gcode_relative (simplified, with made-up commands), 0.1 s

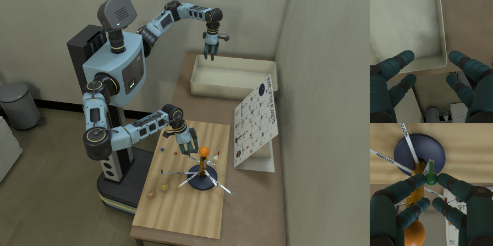R 480 -209 159, 37 6 -93, -17 99 0, 13, tips 19 -14 131, 19 15 132, -19 9 129, -19 -10 130. L 386 371 272, 0 0 -100, 0 -100 0, 43, tips 19 30 131, 19 -29 131, -19 -29 131, -19 29 131. Base. Camera 738 -1008 1175, -24 66 -71, 94 34 0

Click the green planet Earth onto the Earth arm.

T1 G91 G1 X-0.3 Y-0.2 Z-1.7 A0.0 B0.0 C0.0 S0.4
T1 M100 (thumb) 0.0 -1.0 1.0
T1 M100 (index) 0.0 4.0 2.0
T2 G91 G1 X0.0 Y0.0 Z0.0 A0.0 B0.0 C0.0 S42.9
